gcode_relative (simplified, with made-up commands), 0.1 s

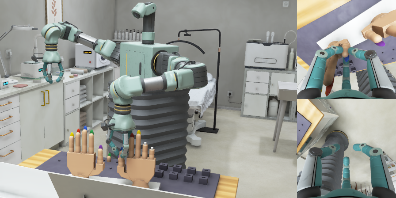R 419 -282 305, 0 0 -100, -61 -79 0, 39, tips 0 -28 146, 24 14 146, -24 14 147. L 489 460 159, 2 1 -100, 69 -72 1, 16, tips 0 13 145, 15 -9 146, -14 -10 145. Base. Camera 1232 1550 653, -60 -77 -22, -79 61 4

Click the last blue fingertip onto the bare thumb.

T1 G91 G1 X-0.1 Y0.4 Z0.1 A-0.1 B0.1 C0.0 S39.5
T2 G91 G1 X-0.1 Y0.3 Z13.1 A0.0 B0.0 C0.0 S23.5
T2 M100 (thumb) 0.0 4.1 0.0
T2 M100 (index) 3.0 -1.5 0.0
T2 M100 (middle) -3.3 -1.5 0.1
